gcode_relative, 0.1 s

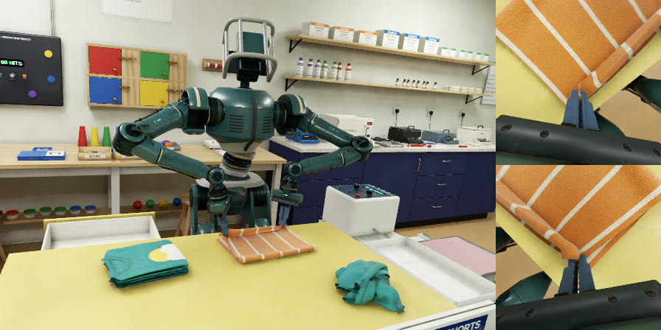R 299 -140 837, 12 22 -97, 87 -50 -1, 4. L 275 101 840, 18 -20 -96, -77 -64 -1, 3. Base. Camera 1398 -563 1368, -89 39 -23, 39 92 8

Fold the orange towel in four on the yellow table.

T1 G91 G1 X-0.3 Y0.0 Z-2.9 A1.2 B-0.7 C0.0 S1.4
T2 G91 G1 X-1.0 Y-0.3 Z-3.4 A-0.8 B-0.7 C0.1 S0.3
